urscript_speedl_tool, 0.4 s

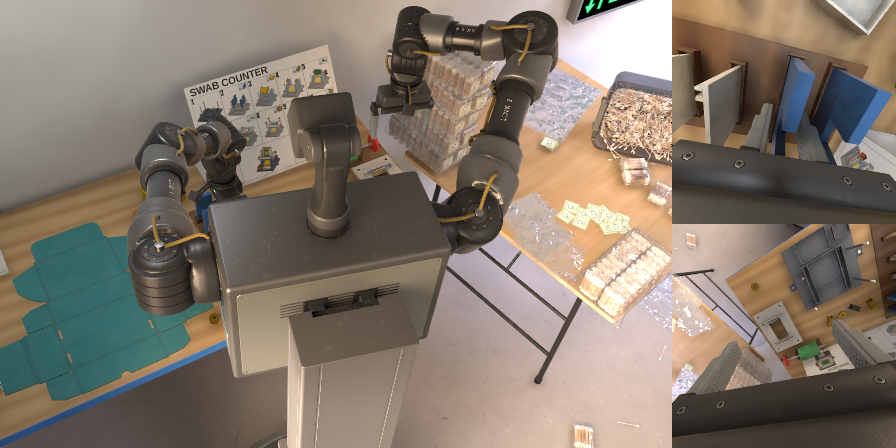R 209 1205 1295, 0 100 0, -97 0 -26, 110. L -202 1508 1273, 0 100 0, -50 0 87, 28. Base. Camera 1557, 4 77 64, 100 -5 0

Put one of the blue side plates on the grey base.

speedl(in_tool([0.000, 0.000, 0.000, 0.00, 0.00, 0.00]), a=5) # right
rq_move(0) # right
speedl(in_tool([0.002, 0.000, 0.001, 0.00, 0.00, 0.00]), a=5) # left
rq_move(254) # left
set_base([0.000, 0.000, 0.000])
